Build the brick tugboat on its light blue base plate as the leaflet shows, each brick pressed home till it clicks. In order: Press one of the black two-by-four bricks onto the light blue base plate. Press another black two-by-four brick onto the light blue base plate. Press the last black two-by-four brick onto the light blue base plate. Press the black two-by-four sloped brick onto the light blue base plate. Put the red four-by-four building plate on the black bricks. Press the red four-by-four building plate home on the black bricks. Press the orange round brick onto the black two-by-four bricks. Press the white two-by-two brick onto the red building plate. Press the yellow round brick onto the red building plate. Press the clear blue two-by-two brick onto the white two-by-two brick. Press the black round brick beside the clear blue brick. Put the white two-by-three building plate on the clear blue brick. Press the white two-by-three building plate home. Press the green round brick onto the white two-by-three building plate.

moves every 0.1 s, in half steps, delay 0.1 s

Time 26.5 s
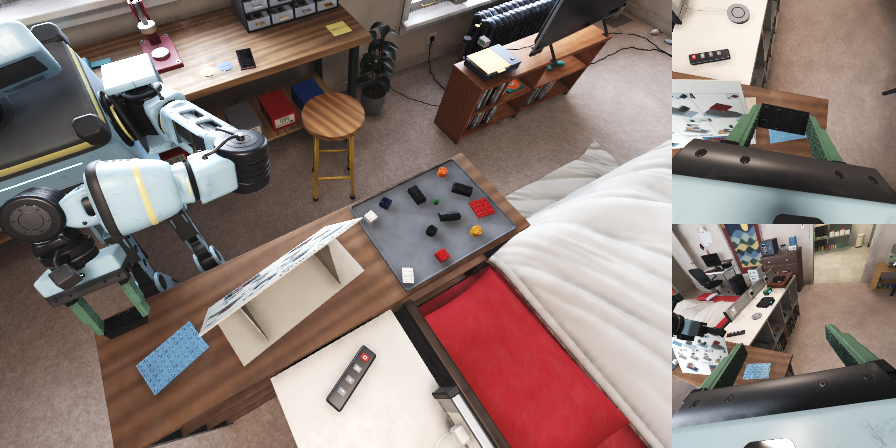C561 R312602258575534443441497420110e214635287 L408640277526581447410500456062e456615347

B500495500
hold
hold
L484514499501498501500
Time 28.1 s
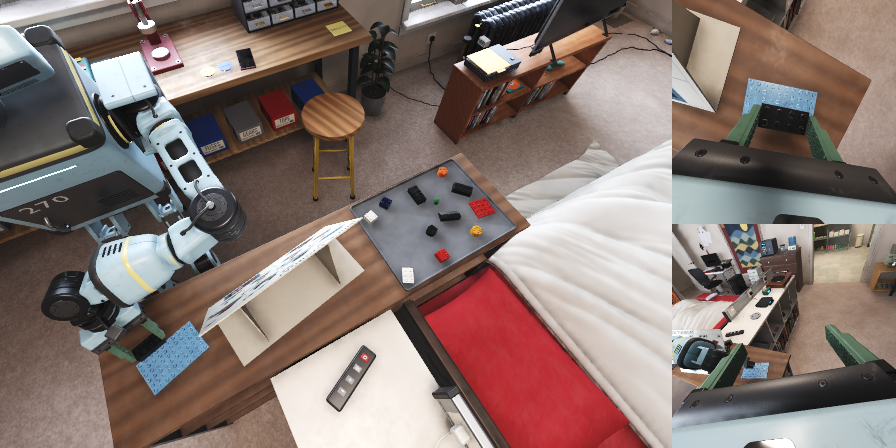C561 R311602257575534443441497420110e213635287 L392700274529591471429500430062e440644332

L499556501
L501538501499500501500
L500526500
L500514500
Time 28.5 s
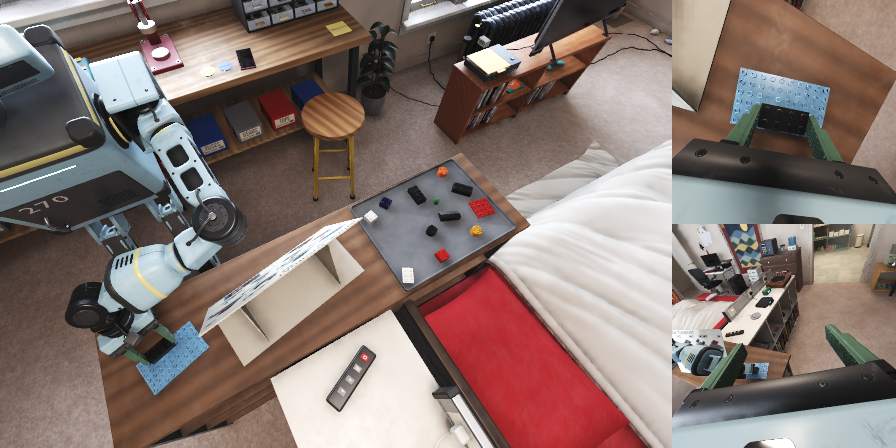C561 R311602257575534443441497420110e213635287 L392711274529591471430500429062e439649333

L500506500
L500502500
hold
hold
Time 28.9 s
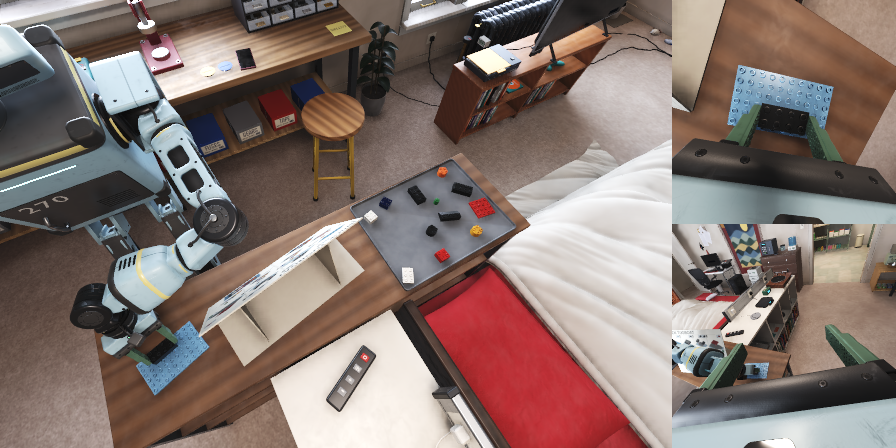C561 R311602257575534443441497420110e213635287 L392713274529591471430500429062e439650333

hold
L503502500501500501500
L506506500
L506508500
L504510501
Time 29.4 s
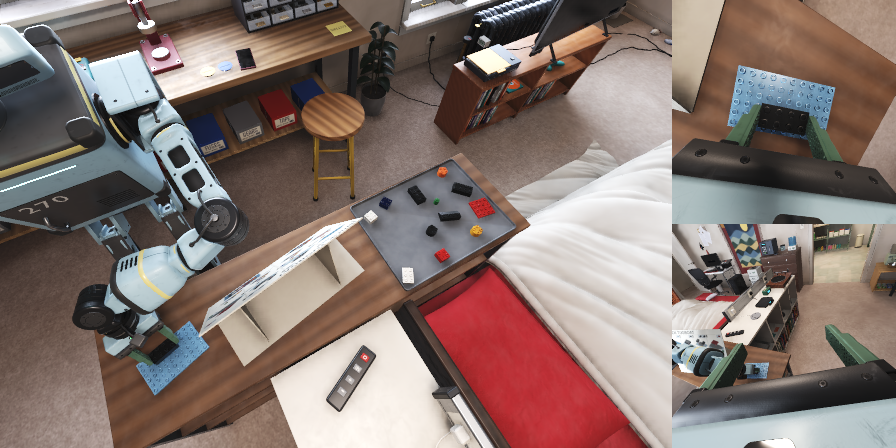C561 R311602257575534443441497420110e213635287 L393714274528592472430500429062e439650333

L503512500
L500512500
L500510500
L500510500
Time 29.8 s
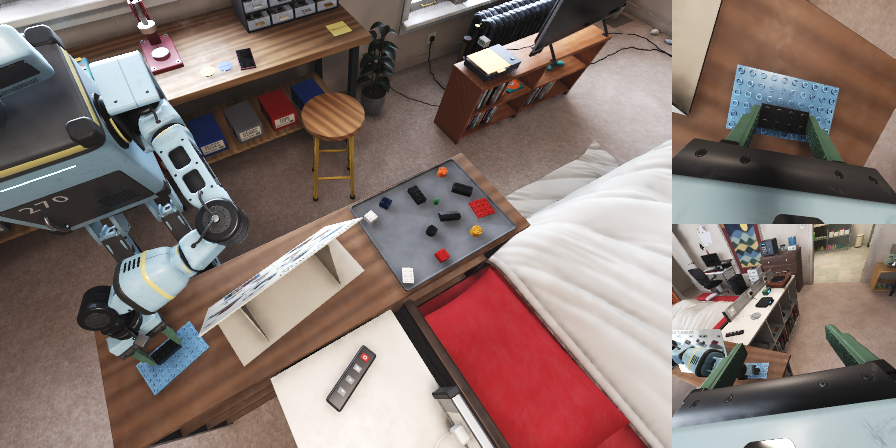C561 R311602257575534443441497420110e213635287 L393716274528592471430500429062e439652334

L500516500
L500522500
L500530500499500499500e493508499
L499538501499500499500
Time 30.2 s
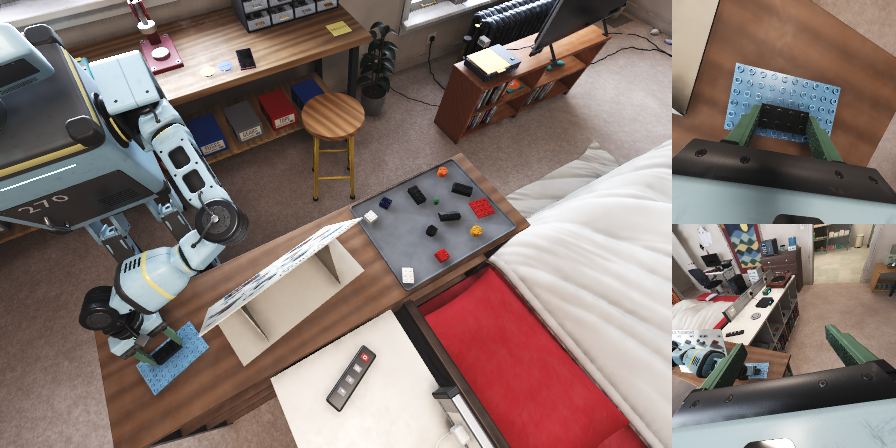C561 R311602258575534443441497420110e213635287 L393717274529591470430499429062e439652334

L500534500506500505500
L500536500512500511500
L500534500507500507500
L500532500501500501500
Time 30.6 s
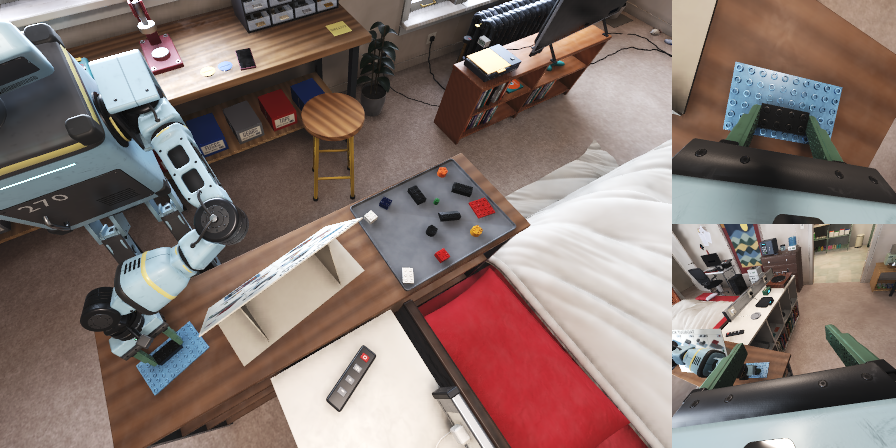C561 R311602258575534443441497420110e213635287 L393718274528592472430499429062e439652334

L500522500500500500500
L500514500
L500506500
L500500500
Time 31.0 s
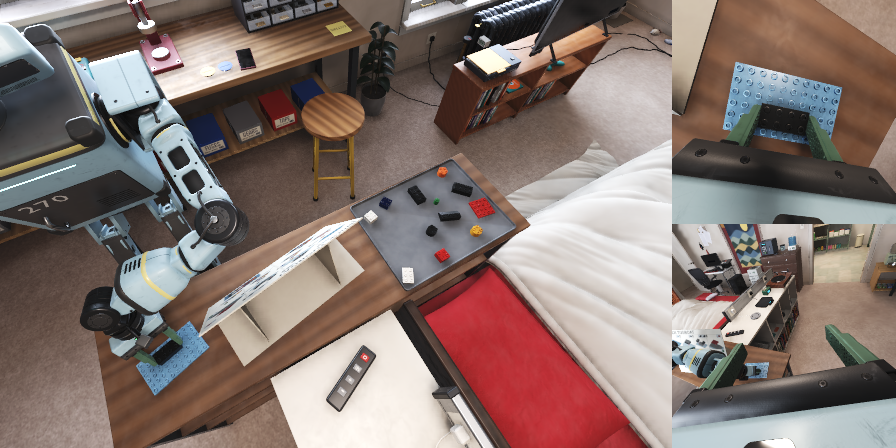C561 R311602257575534443441497420110e213635287 L393718274529591471430499429062e439652334

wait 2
L500500500
hold
L500498500
L500484500
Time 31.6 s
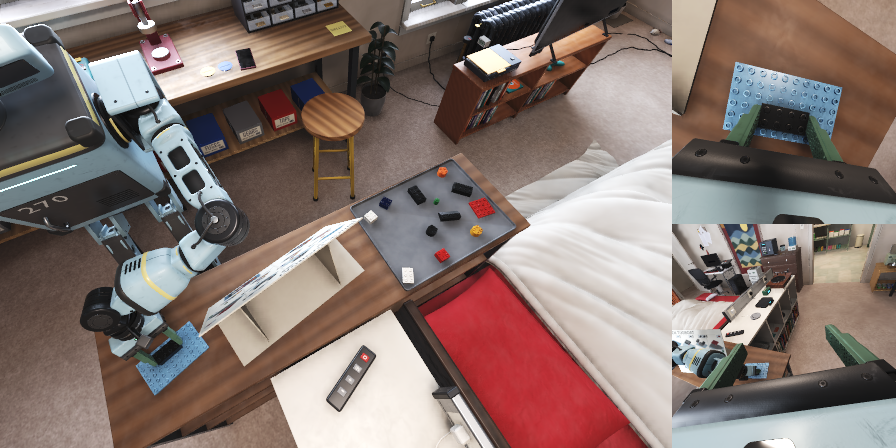C561 R311602257575534443441497420110e213635287 L393718274528592472430499429062e439652334

L500468500
L500450500
L500434500501500499500
L500412500500500497500e507450493
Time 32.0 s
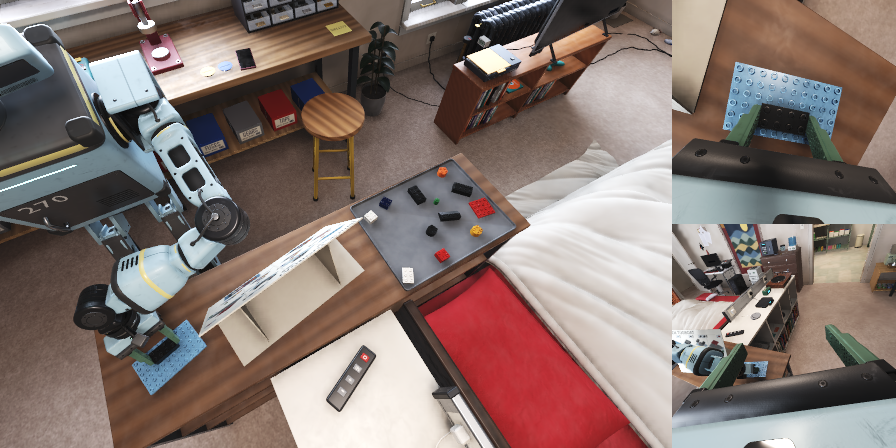C561 R311602257575534443441497420110e213635287 L393711274528592472430499429062e440649334

L500398500e508440494
L501382499497500497500e510434495
L500376500497500497500e503434494
L503370500498498496500e503420497
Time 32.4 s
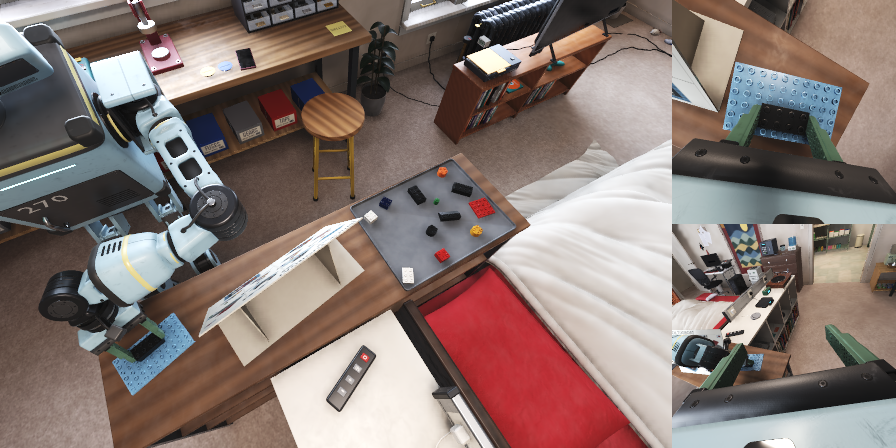C561 R311602257575534443441497420110e213635287 L393686274529591470429499429062e442633332

L503370500497498494500e494392500
L509372505497500494500e496378513
L517376511496500496500e506386529
L532392521e516408542
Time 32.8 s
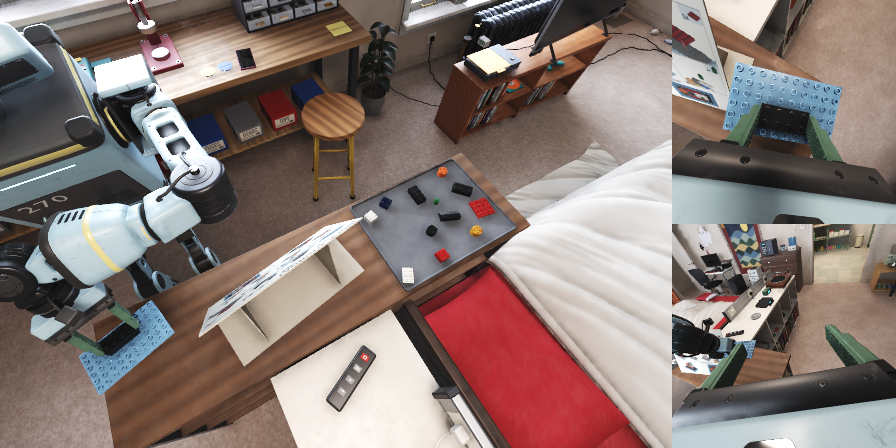C561 R311602257575534443440497420110e213635287 L394660275532589468430500429062e441614333

L545404531497500497500e526432551
L553436537e535460554
L556464540e537462561
L548484533499498499500e532478551
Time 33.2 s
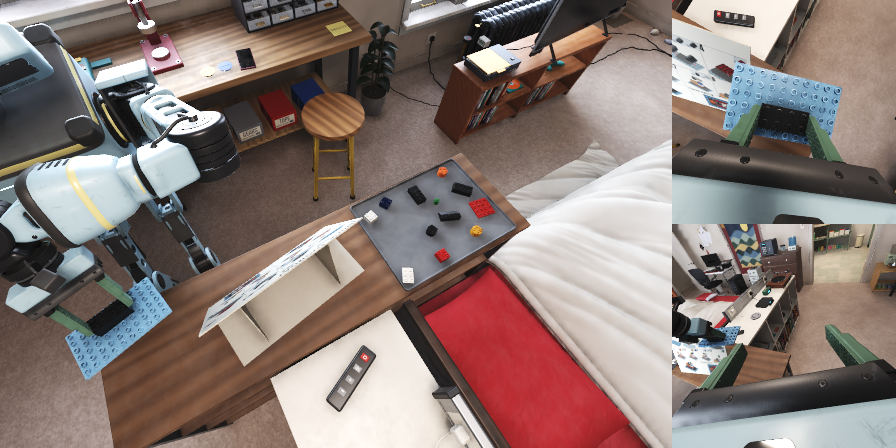C561 R311602257575534443441497420110e213636287 L404640282533588466429500429062e449597347

L536490525e526492537
L519502515
hold
hold
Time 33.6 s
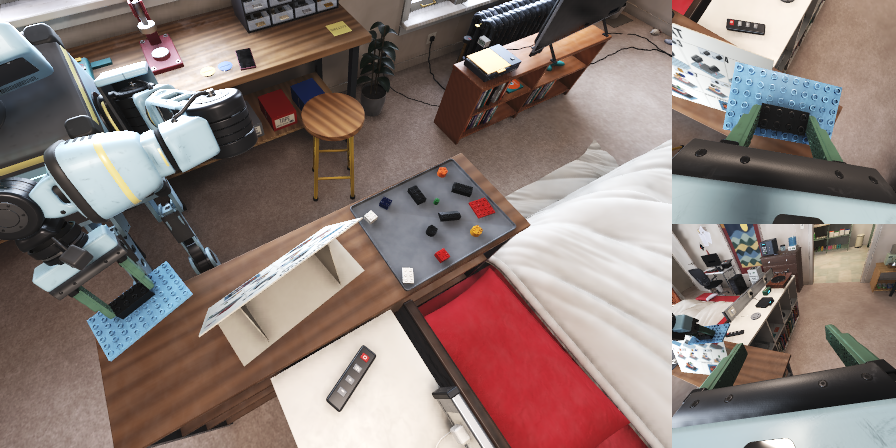C561 R311602257575534443441497420110e213635287 L411638287534587465430499429062e453596353

hold
hold
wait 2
B500501500
B501503501
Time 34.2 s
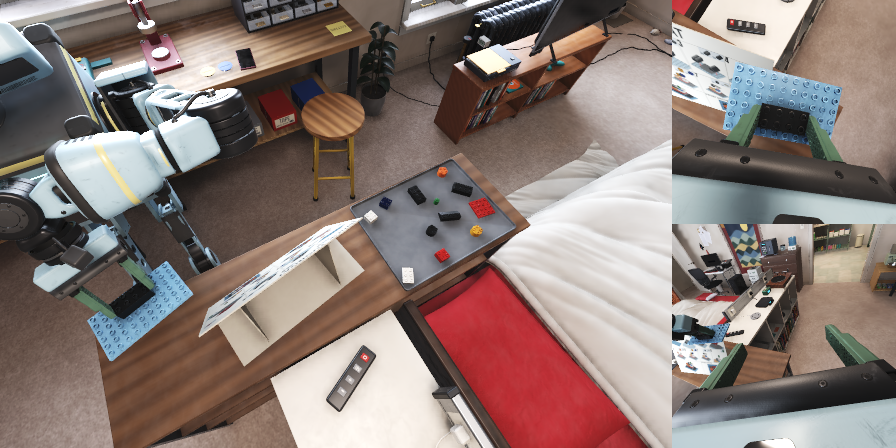C561 R311602257575534443441497420110e213636287 L410638287534587466430500429062e453596352

B501504502
L503500500 B501506502
B502507502
B502508502
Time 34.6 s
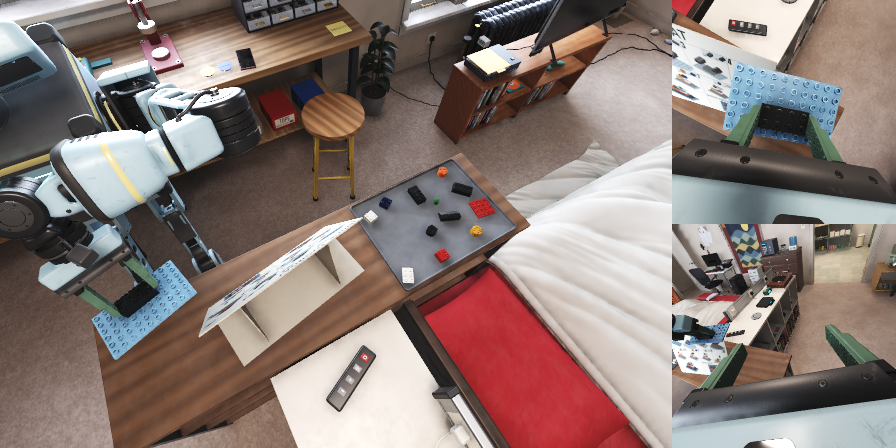C561 R314602258575534444441497419110e216636287 L413638288535587466430500428062e455596354

B502509503
B503509503
B503510503
B502510503
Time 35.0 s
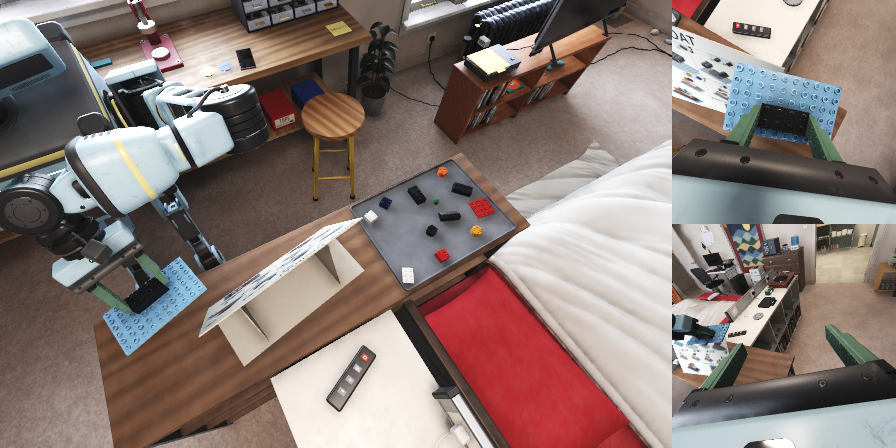C561 R319602259576534444442497419110e221636287 L418638290535587466431500428062e459596356

B502510503
B502509503
B502509503
B502508503
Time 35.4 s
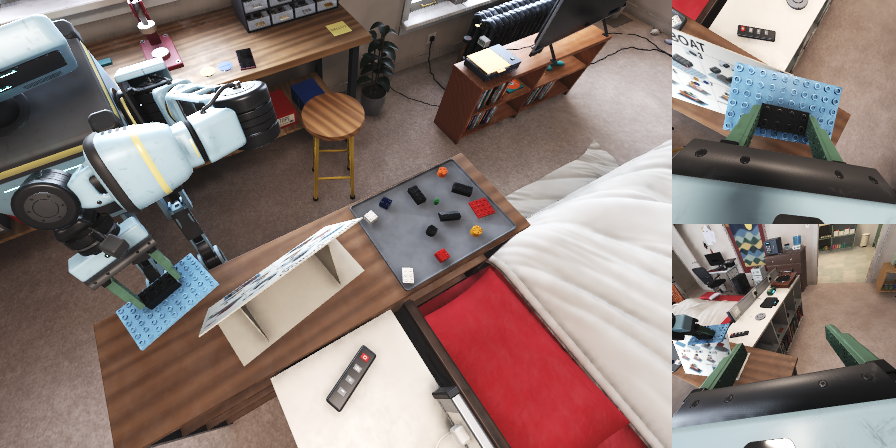C561 R323602260576534445442497418110e225636287 L422638292535587466432499427062e463596358

B502507502
B502506502
B501504501
B501503501
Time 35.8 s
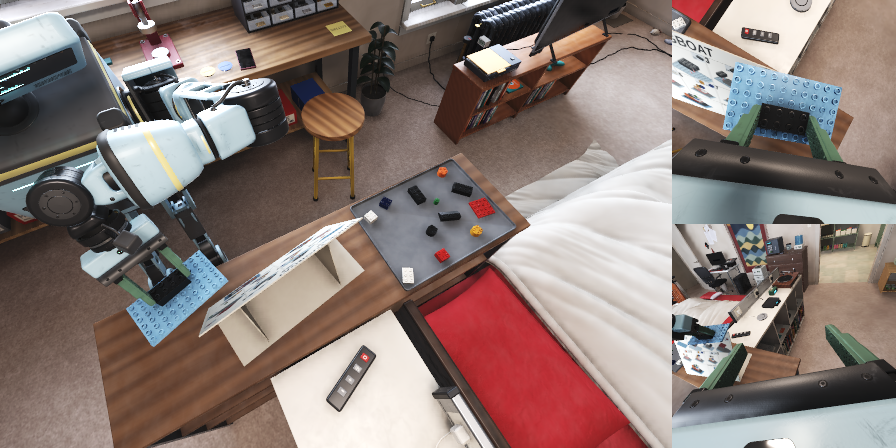C561 R328602260576534446443497418110e229636287 L426638293535587467432500427062e467596360

hold
hold
hold
hold
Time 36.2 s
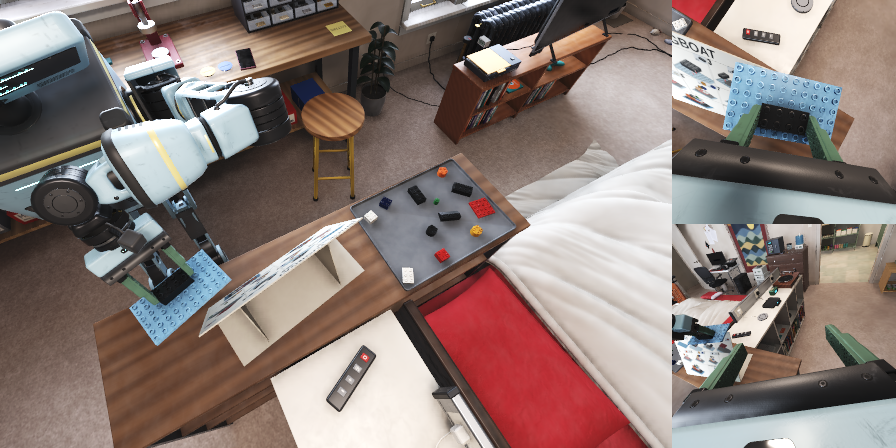C561 R328602260577534446443497418110e230636287 L427638293535587467432500426062e467596360

B500501500
B500502501
B500502501
B501502501
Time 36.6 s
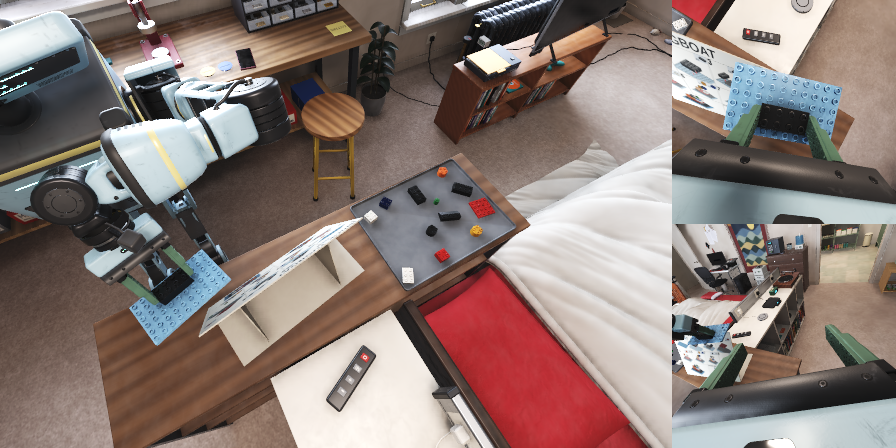C561 R329602261577534446443497418110e231636287 L428638294535587467432500426062e467596360

B501503501
B501503501
B501503501
B501503501
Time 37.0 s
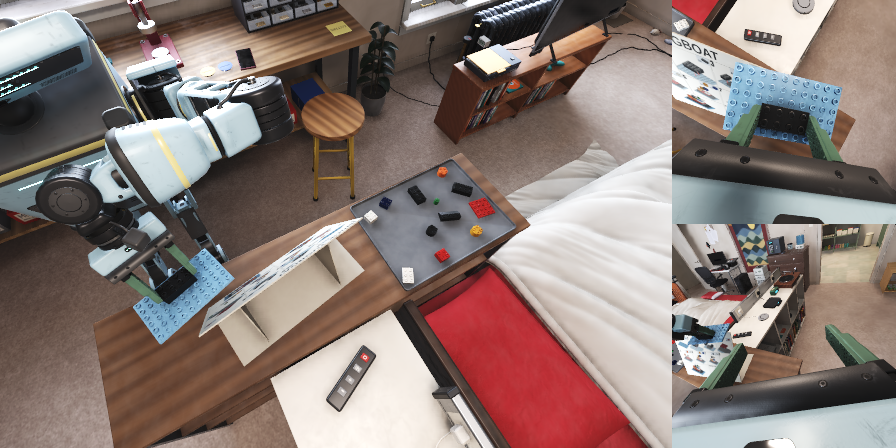C561 R331602261577534446443497418110e232636287 L429638294535587467433500426062e469596361

B501504501
B501504501
B501504501
B501504501
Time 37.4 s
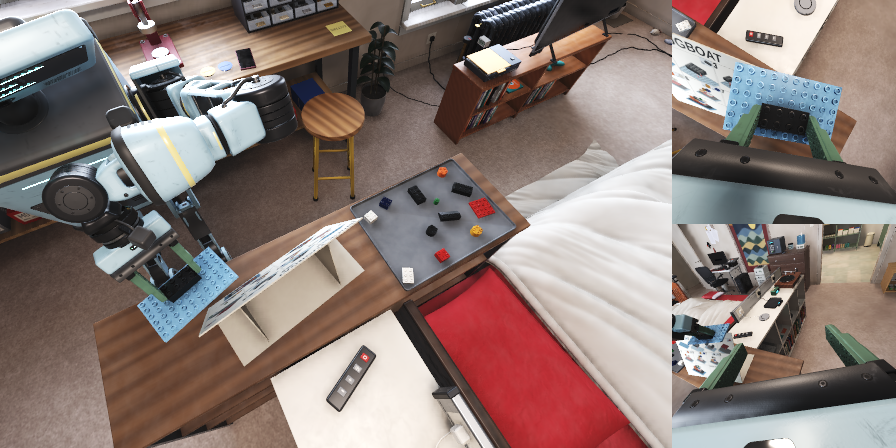C561 R333602261577534446444497417110e234636287 L431638295536587467433500426062e471596362

B501504501
B501505502
B501505502
B501505502
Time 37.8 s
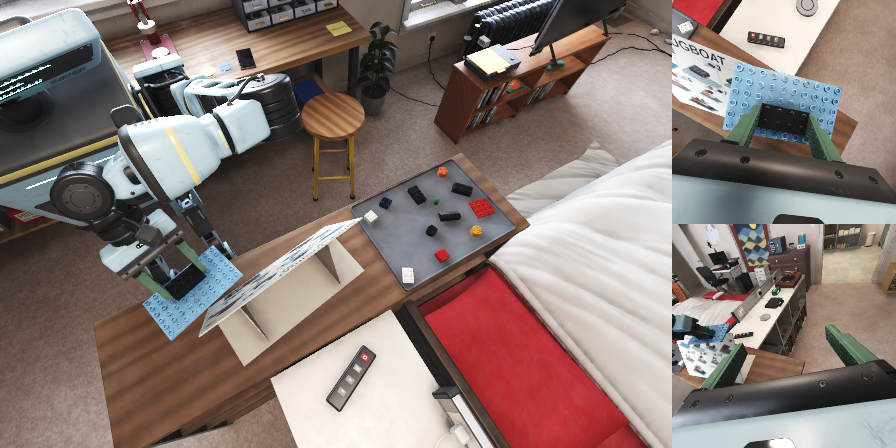C561 R335602262577534447444497417110e237636287 L433638296536587467433500426062e473596363

B501505501
B501505501
B501505502
B502505502
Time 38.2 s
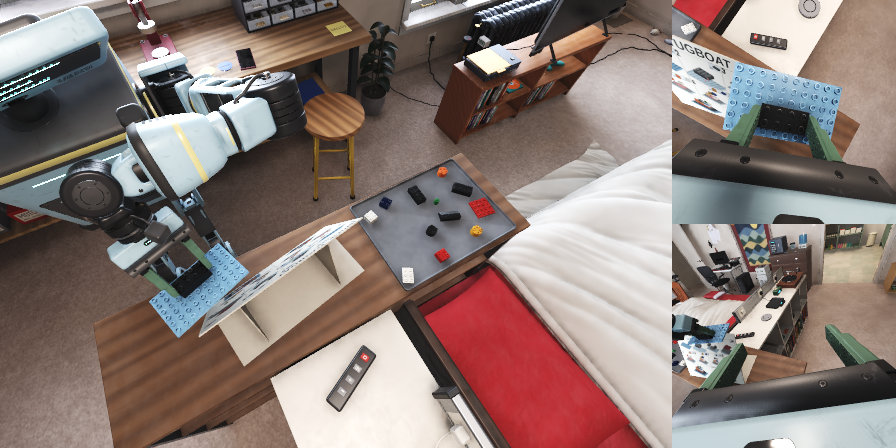C561 R338602262577534447444497417110e239636287 L436638297536587467433500425062e475596364

B502506502
B501506501
B501505502
B501505502
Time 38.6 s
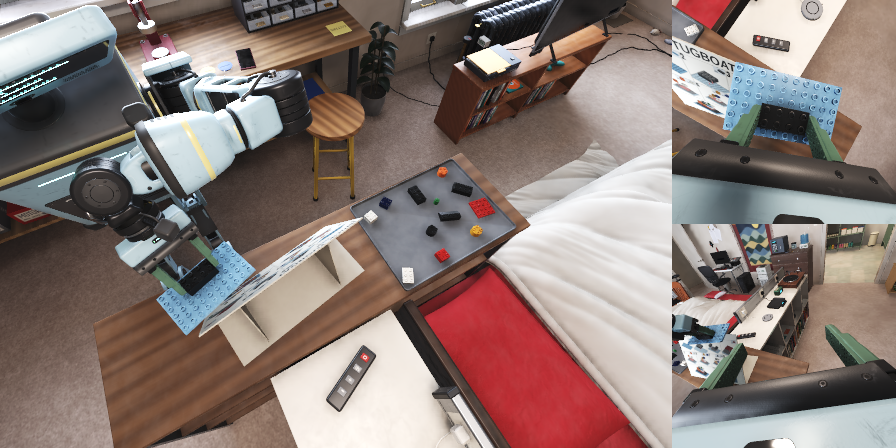C561 R341602263578535447445497417110e241636287 L438638298536588468434500425062e477596365

B501505502
B501505501
B502505501
B502505501
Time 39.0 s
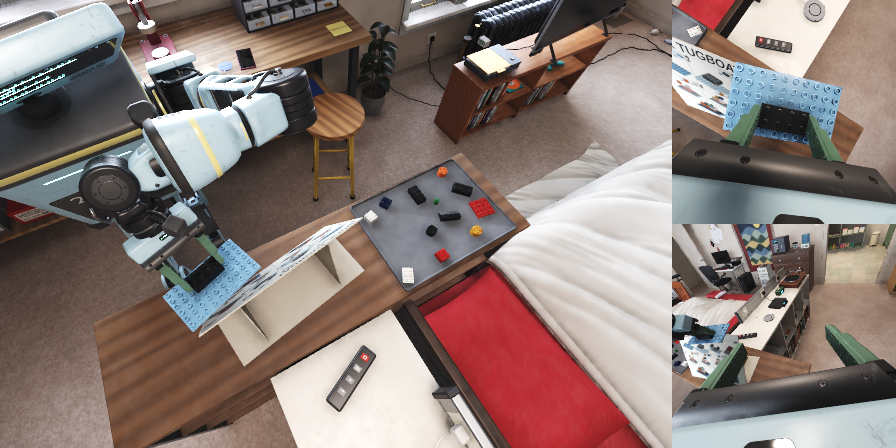C561 R343602264578534448445497416110e245636287 L441638299536587468434500425062e480596367

B501504502
B501504502
B501504501
B501504501
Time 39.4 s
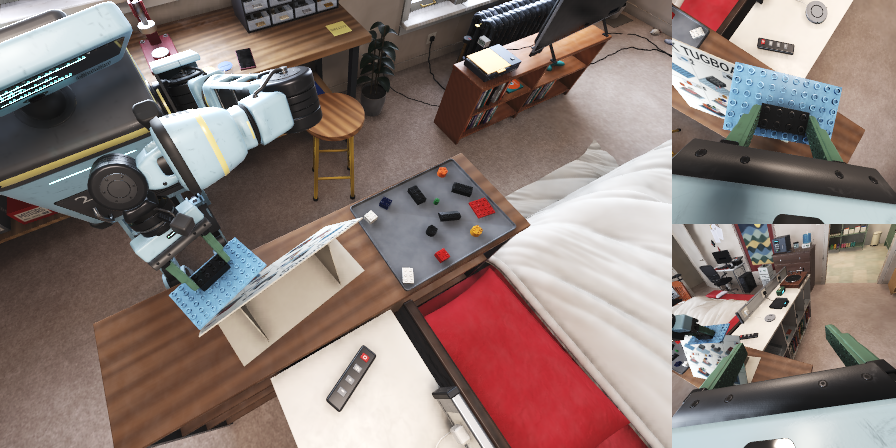C561 R346602264578534448446497416110e247636287 L443638300536587468435500424062e481596368

B501504501
B501503501
B500503501
B500503501
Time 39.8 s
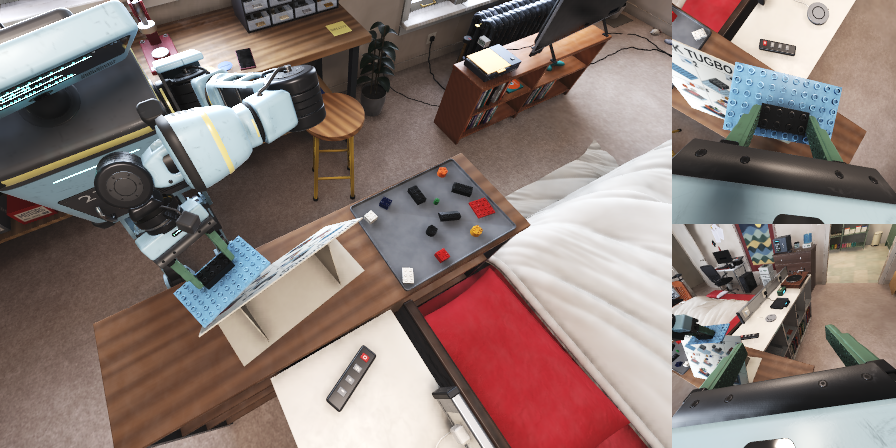C561 R348602265578534448446497416110e249636288 L445638301536587468435500424062e483596369

hold
B501502501
hold
B501502500
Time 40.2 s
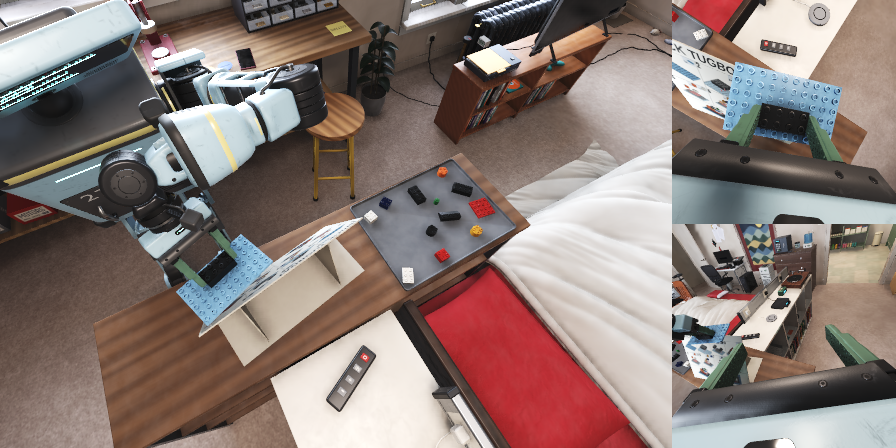C561 R349602265579534448446497416110e250636288 L446638302537587468435500424062e484596369

hold
hold
hold
B500501501
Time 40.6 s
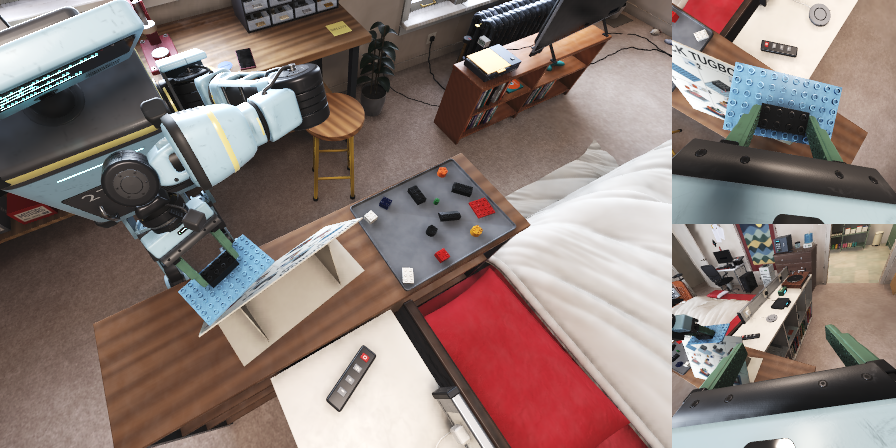C561 R350602265578534449446497416110e250636288 L447638302537587468435500424062e484596369

B500503501
B501505502
B502507502
B502509503
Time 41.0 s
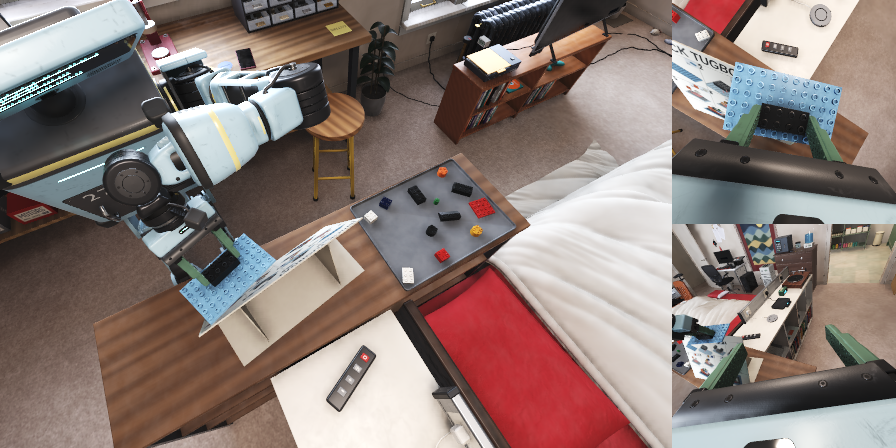C561 R351602266579534449446497416110e253636288 L449638303537587468435500424062e486596371

B502509503
B502508503
B502506502
B501504501
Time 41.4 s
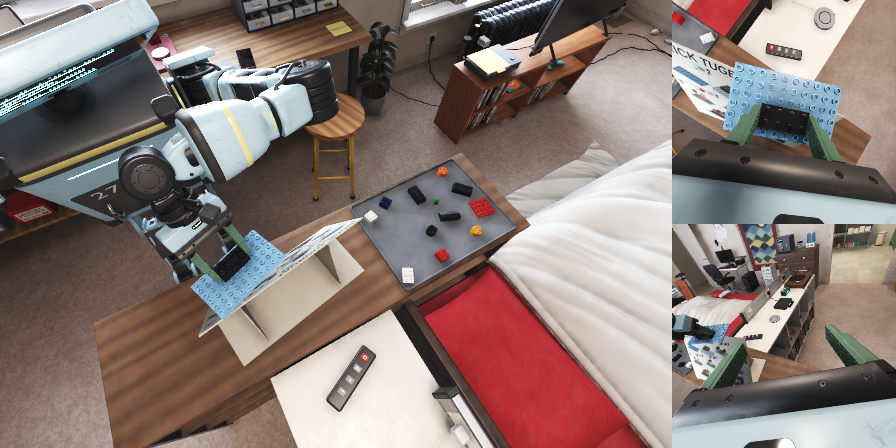C561 R356602267579534450447497415110e257636288 L453638305537587469436499423062e490596373

hold
hold
hold
hold
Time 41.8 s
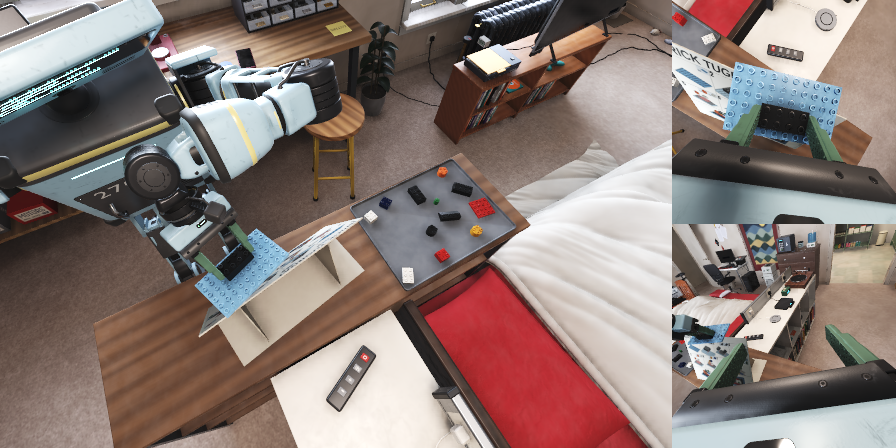C561 R357602267579534450447497415110e257636288 L454638305537587469436500423062e490596373

hold
hold
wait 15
B500502500
B500507499
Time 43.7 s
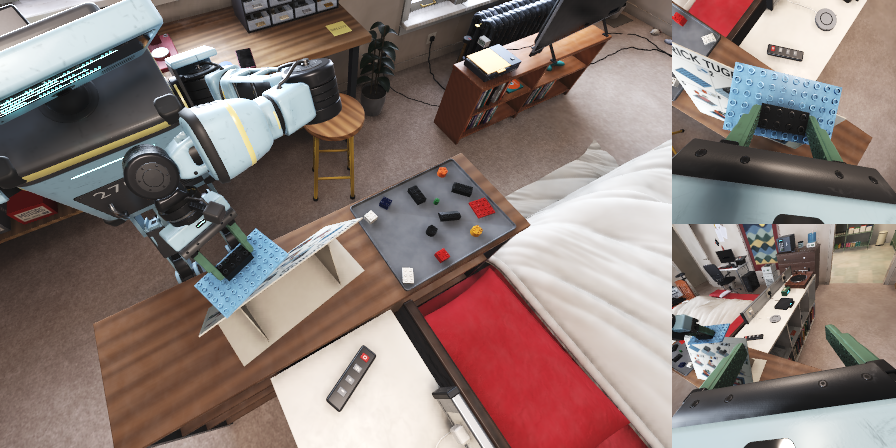C561 R357602267579534450447497415110e257636288 L454638305537587469436500423062e490596373

B499512498
B499517497
B499521496
B499525495
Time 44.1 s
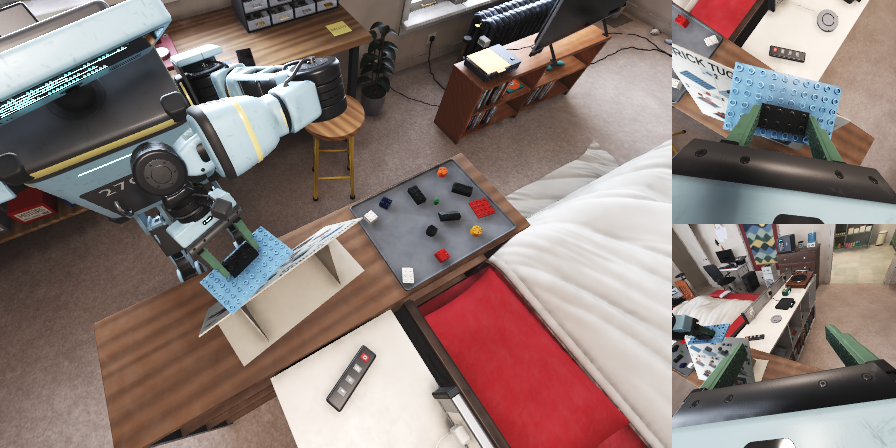C561 R360602270579534449447497415110e261636292 L457638307537587469436500423062e494596375

B499528494
B499531494
B498534494
B498536494
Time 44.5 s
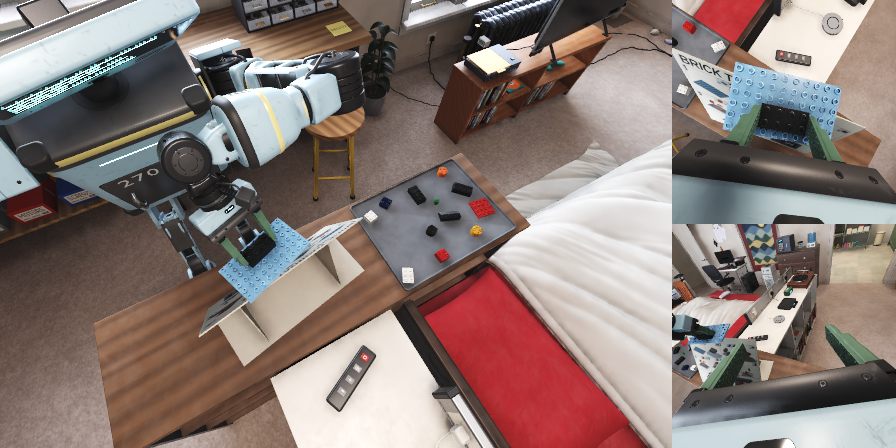C561 R369602278578534448445497416110e271636303 L467638313536587468434500425062e507596382

B498537493
B499537493
B499536493
B498534494
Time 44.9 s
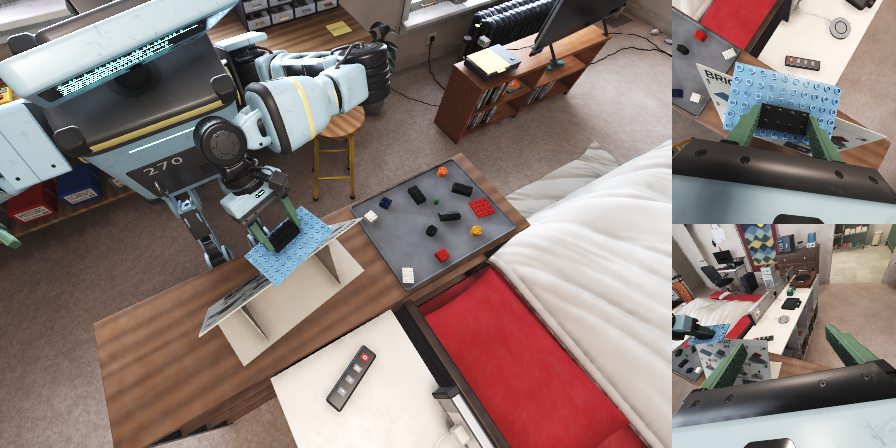C561 R380602287577534446443497418110e283636314 L479638321536587467433500426062e520596388

B498533494
B499530495
B499527495
B499524495
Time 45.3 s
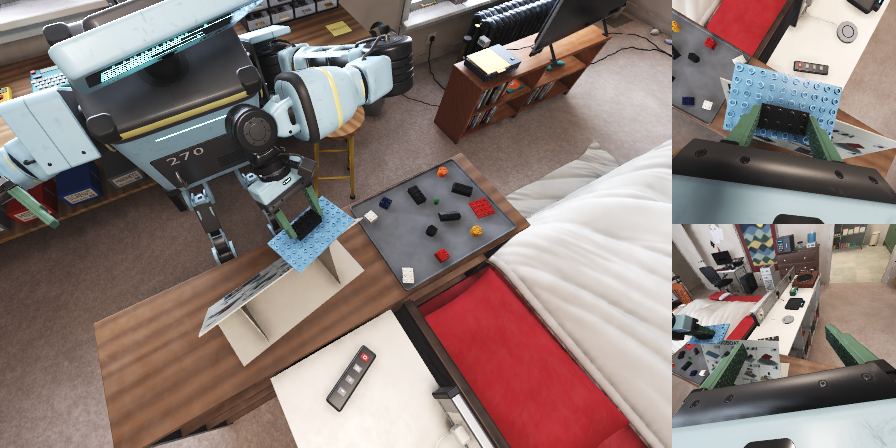C561 R389602295576534445442497418110e291636322 L488638327535587466431499427062e528596392

B499520496
B499515497
B499510498
hold
